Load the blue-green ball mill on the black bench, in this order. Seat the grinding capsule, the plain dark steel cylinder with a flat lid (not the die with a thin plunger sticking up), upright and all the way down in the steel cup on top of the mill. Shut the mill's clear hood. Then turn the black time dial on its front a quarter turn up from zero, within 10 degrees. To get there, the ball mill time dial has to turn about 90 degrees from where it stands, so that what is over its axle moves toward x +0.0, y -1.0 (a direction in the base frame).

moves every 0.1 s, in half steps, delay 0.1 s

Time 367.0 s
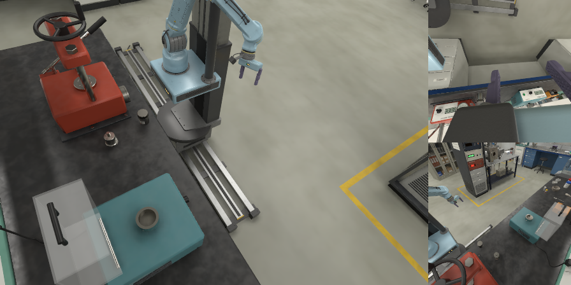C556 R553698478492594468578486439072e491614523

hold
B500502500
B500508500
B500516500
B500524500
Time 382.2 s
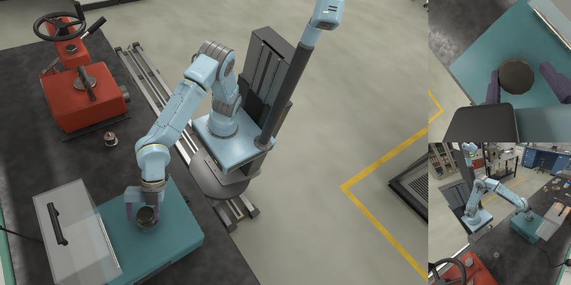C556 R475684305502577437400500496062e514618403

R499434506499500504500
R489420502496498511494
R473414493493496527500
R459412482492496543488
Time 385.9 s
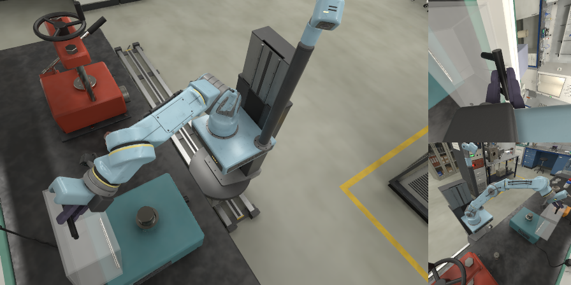C556 R440635288438555445453417471011e510632382

R584516550
R590524553503500494500
R596536556
R590544553503500494500
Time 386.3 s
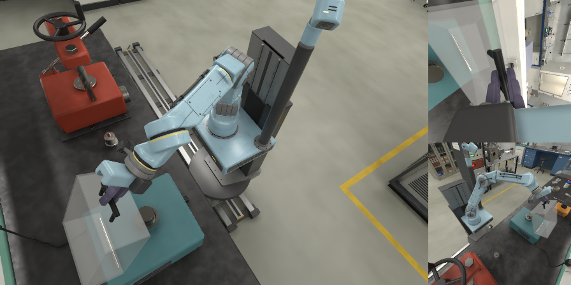C556 R460639301439557445451418470011e530616400

R588554551503500492500
R581560547
R578570543501500494500
R572576540501500494500
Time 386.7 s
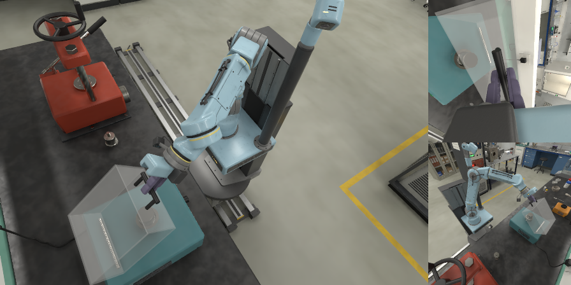C556 R478651312440560446449420468011e538611414

R569584537503500494500
R561588533503500494500e525496519
R552588528501500494500e528500505
R543584522501500494500
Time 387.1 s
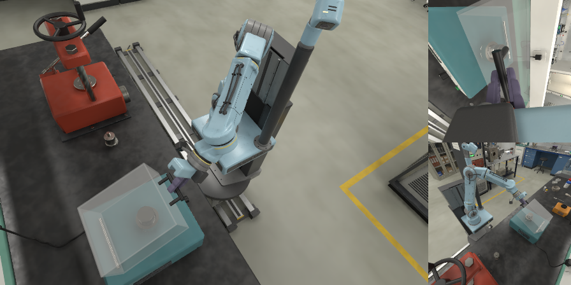C556 R491670320442562447447422467011e544609419

R530566514
R521550508501500496500
R515536505
R510524502
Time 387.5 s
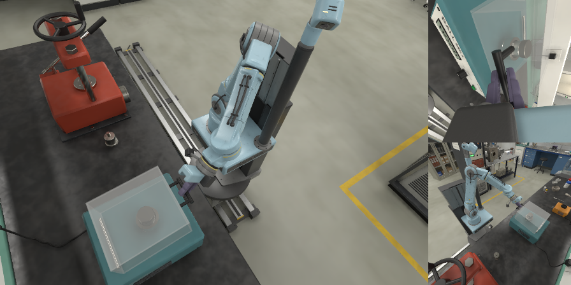C556 R495682322443564448445424466011e548610417

R508516499
R506512499500500498500
R506510499
R504508499
